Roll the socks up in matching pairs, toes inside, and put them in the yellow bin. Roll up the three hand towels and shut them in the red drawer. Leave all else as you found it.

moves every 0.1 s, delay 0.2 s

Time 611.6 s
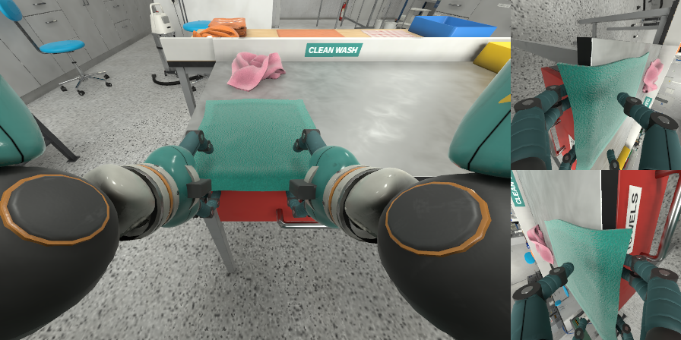C548 R520557299490564576500576436062t500460645i512538647m488539647e570471289 L481558301511564576500424564061t500540645i512462647m488461647e430470289 E500548

R500498498t500505500i500495500m500495500 L500497497t500495500i500505500m500505500
R500498498t500505500i500495500m500495500 L500497497t500495500i500505500m500505500
R500497498t500505500i500495500m500495500 L499498498t500495500i500505500m500506500
R500497498t500505500i500495500m500495500 L499498498t500495500i500505500m500506500
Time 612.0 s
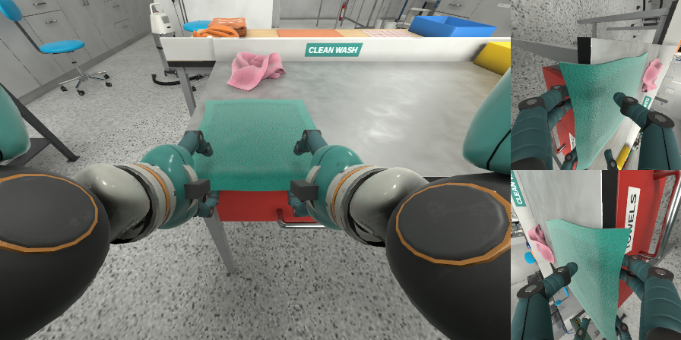C548 R520556298490564576500576435051t500465645i512533647m488533647e569470289 L481556300511564576500424564050t500534645i512467647m488467647e430470290 E500548

R500497498t500505500i500495500m500495500 L500497498t500495500i500505500m500506500
R500497497t500505500i500495500m500495500 L500497497t500495500i500505500m500506500
R500497497t500505500i500495500m500495500 L500497497t500495500i500505500m500506500
R500498497t500505500i500495500m500495500 L500498497t500495500i500505500m500506500
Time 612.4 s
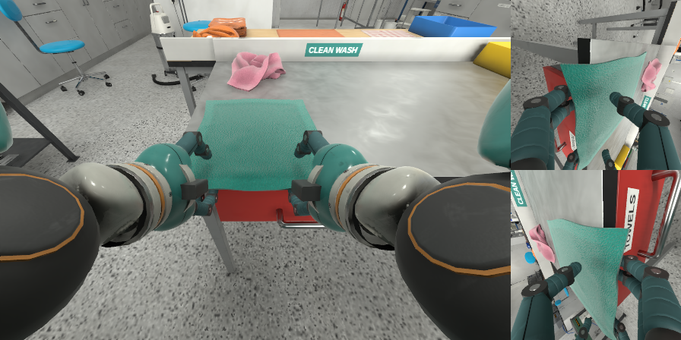C548 R520555297490564576500576435039t500471645i512528647m488528647e569470289 L480555299511564576500423564038t500528645i512473647m488473647e430469290 E500548

R500498498t500505500i500495500m500495500 L500498498t500495500i500505500m500506500
R500498497t500505500i500495500m500495500 L500498497t500495500i500505500m500506500
R500497497t500505500i500495500m500495500 L500497497t500495500i500505500m500506500
R500499497t500505500i500495500m500495500 L501499498t500495500i500505500m500506500
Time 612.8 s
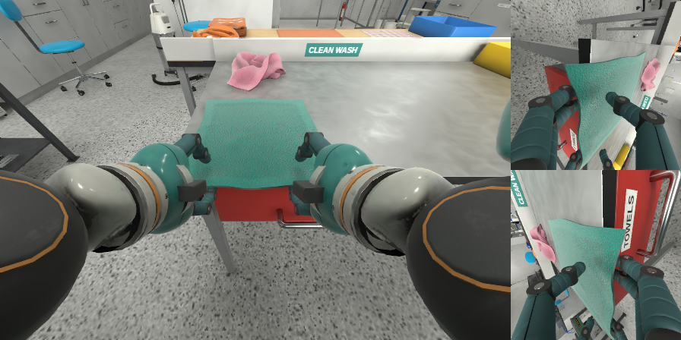C548 R520554296490564576500576435028t500477645i512522647m488522647e569469289 L480554298510564576500424564026t500522645i512478647m488480647e430469290 E500548

R500501498t500505500i500495500m500495500 L501501498t500495500i500506500m500506500
R500503498t500505500i500495500m500495500 L500503498t500495500i500506500m500506500
R500503498t500505500i500495500m500495500 L500503498t500495500i500506500m500506499
R500503498t500505500i500495500m500495500 L500503498t500495500i500506500m500506499
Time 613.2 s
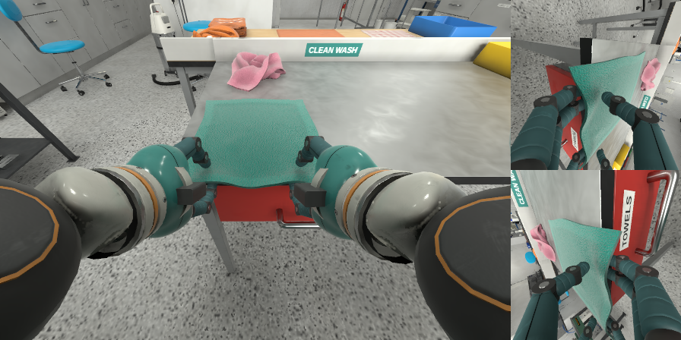C548 R520554295490564576500576435016t500483645i512516647m488517647e569470289 L481554297511564576500424564014t500516645i512484647m488487647e430469290 E500548

R500503498t500505500i500495500m500494500 L500502498t500495500i500506500m500506500
R500502498t500505500i500495500m500494500 L500502498t500495500i500506500m500505500
R500502498t500505500i500495500m500494500 L500502498t500495500i500506500m500505500
Rt500505500i500494500m500494500 Lt500495500i500506500m500506500
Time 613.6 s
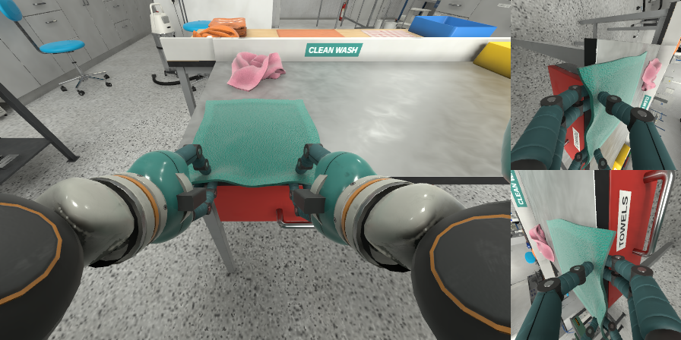C548 R520555294490564576500576435005t500489645i512511647m488511647e569471289 L480555296510564576500424564002t500511646i512491647m488493647e430471290 E500548

Rt500506500i500494500m500494500 Lt500494499i500507499m500506499
Rt500502499i500493499m500492499 Lt500495498i500504498m500504498
Ri500492498m500492498 Lt500491496i500507496m500508496
Rt500508497i500494497m500493497 Lt500488495i500509496m500510496
Rt500512495i500492496m500492496 Lm500510496
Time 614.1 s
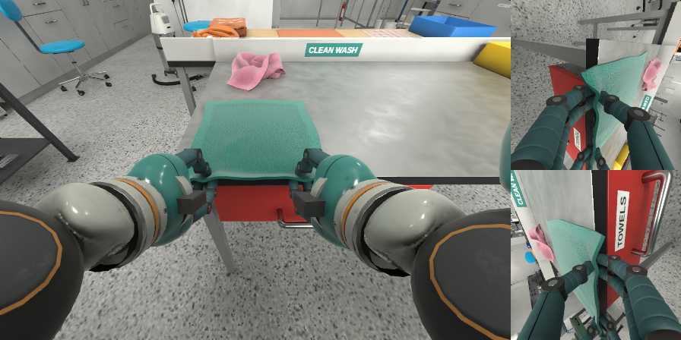C548 R520555294490564576500576436001t500489647i512508648m488507649e568472289 L480556295510564576500423564000t500510647i512494648m488494648e431471289 E500548

Rt500514495i500491496m500491496
Ri500491496m500490495
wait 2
R500497503496500500500 L499498502496500500500
R500494505492500500500 L500495504492500500500
R500492507487500500500 L500491506488500500500e490468500
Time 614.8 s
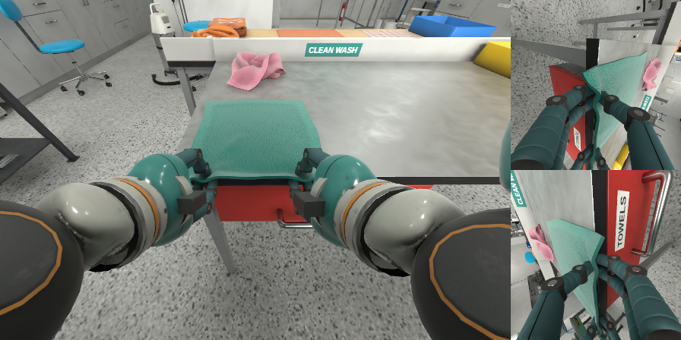C548 R520555294490564576500576435000t500490647i512507648m488507648e568472289 L481556295511564576500424564000t500509647i512494648m488495648e431471289 E500548

R500491507483500500500 L500490507483500500500
R500491508482500500500 L500491507481500500500
R500494507482499500500 L500494506481501500500
R500495507481499500500 L501494506482501500500
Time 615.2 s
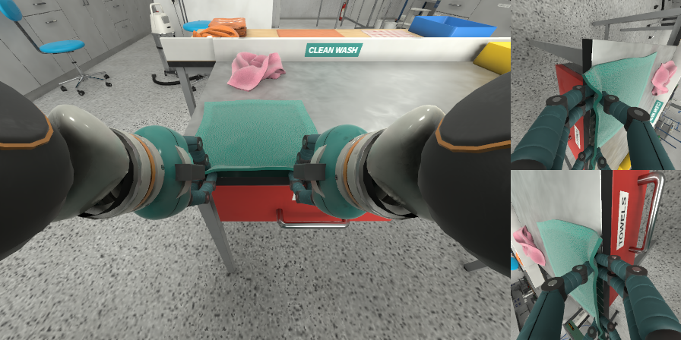C548 R520553296490575566500566425000t500490647i512508648m488507648e574460289 L480553297510574566500433575000t500509647i512494648m488495648e426459289 E500548

R501495506481500500500 L501494506482500500500
R501496506481500500500 L500496506481500500500
R500497506481500499500e494472496 L499496506481500500500
R500497505481500499500e490476497 L500497506481499500500
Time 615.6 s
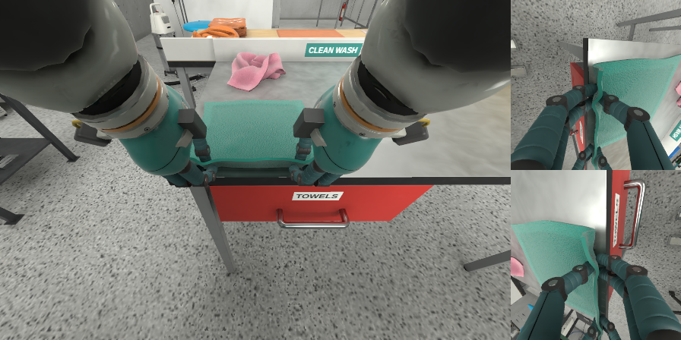C548 R520550298490591540500540408000t500491647i512508648m488508648e579447287 L480551300510591540501459591000t500509647i512494648m488494648e422445287 E500548

R500497506481501500500e492484498 L500498507481499500500
R501499506481501500500e498497500 L501498507482499499500
R501499506481501500500e504509502 L501498507482499499500
R500499505481501501500e508519503 L500499506481499500500
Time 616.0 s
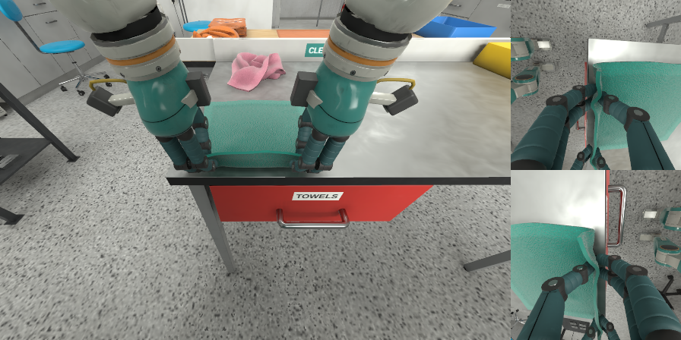C548 R520549300490598517500517401000t500491647i512508648m488508649e576438286 L480550302510598517500483599000t500508646i512494648m488494648e425436286 E500548

R500499505481501501500e508525504 L499500506481499500500
R500499505481501501500e503526504 L500499507482499499500
R500501505480501501500 L500500506481499499500
R500501506481501501500 L500500506482499499500
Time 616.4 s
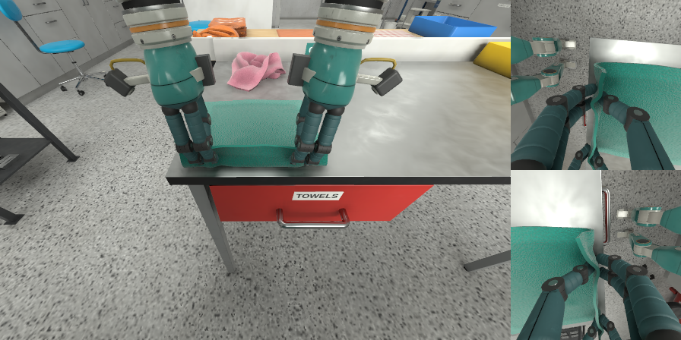C548 R520548303489599487497487401000t500491646i512509648m488508649e579444287 L480549305510599487498513599000t500508646i512494648m488494648e422444287 E500548

R501502506481502501500 L500502507482499499500e513527505
R501503507482502501500 L500503508482498499500e519528505
R500504507482502501500 L500504508482498499500
R500504508482502501500 L500505509482498499500
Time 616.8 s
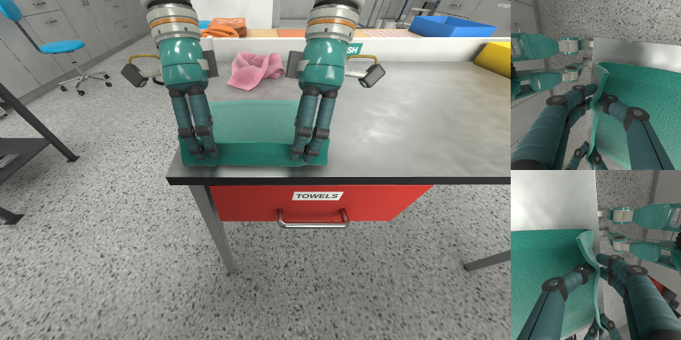C548 R520549305487591460496459409000t500492646i512509649m488509649e577457289 L480549307512591461496540592000t500508646i512494648m488494649e425456289 E500548

R500505508483502501500 L500506510483498499500e531544500
R500505507486502501500 L500505509486499499500
R501504505490501500500 L499504505490499499500
R501501502495501500500 L500501502495499500500
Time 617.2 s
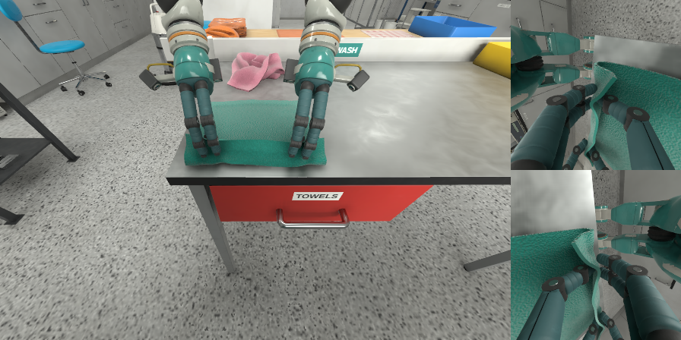C548 R520550308484577438494436423000t500492646i512509649m488509649e566472289 L481550310515577438494563577000t500508646i512494648m488494649e436472290 E500548

hold
hold
hold
R500501501 L499500501501500500500
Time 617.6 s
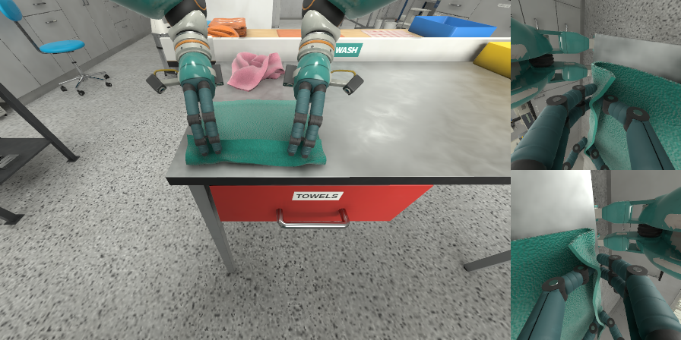C548 R520551310483570431494429429000t500492646i512509649m488509649e558479288 L481551311516570431494571571000t500508646i512494648m488494649e444480288 E500548

R501499503505499499500t500507497i500492496m500491496 L499499502506501501500t500493497i500507497m500508496
R501498504511498499500t500497498i500501497m500501497 L499498504511501501500t500503499i500497498m500497498
R501497504514499499500t500487500i500511498m500511498 L499497504513501501500t500514499i500486498m500487498
R500498503514499499500t500484500i500513498m500514498 L499498503513501501500t500516499i500484498m500484498
